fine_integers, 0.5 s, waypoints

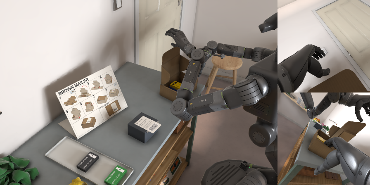R 532 -45 840, -5 48 -87, -10 87 49, 96, tips 15 -12 123, 21 106 124, 4 107 126, -12 107 121, -28 103 103. L 620 107 1107, 92 -2 -39, -39 1 -92, 50, tips 15 -14 124, 21 -79 125, 4 -79 126, -12 -80 122, -28 -82 109. Base. Camera -430 1224 1831, 62 -52 -59, -64 -77 0
53208,-4515,83975,1745,-30143,-7806,9600,1505,-1247,12292,2123,10597,12409,375,10672,12555,-1213,10734,12147,-2776,10262,10320,61952,10655,110688,-14833,15181,-10024,4988,1520,-1436,12414,2116,-7906,12537,399,-7940,12557,-1222,-7996,12186,-2761,-8179,10917,0,0,0

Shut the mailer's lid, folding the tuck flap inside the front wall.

53178,-4516,83467,1705,-30186,-7505,9600,1507,-1266,12294,2023,10297,12509,321,10296,12682,-1216,10737,12144,-2828,10447,10177,59800,10231,108782,-14891,15112,-9962,5021,1531,-1423,12405,2114,-7935,12523,401,-7952,12560,-1224,-7981,12184,-2712,-8218,10932,10,-8,-4
